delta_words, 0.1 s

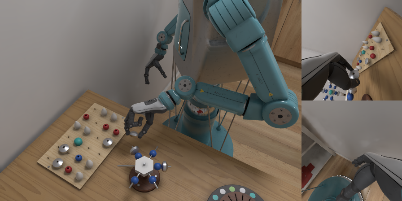R 29 1036 1094, 24 61 -75, -81 56 20, 96, tips 15 -12 123, 21 106 124, 4 106 125. L -52 749 535, -33 79 -52, 93 37 -3, 14, tips 16 -27 124, 15 -67 125, 7 -45 63. Base. Camera 1598, 0 74 67, 100 0 0

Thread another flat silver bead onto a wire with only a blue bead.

L right 22 near 5 tipnear 9 cw 4 tipleft 1 close 14t501489498i502512497m500500500 B500500500
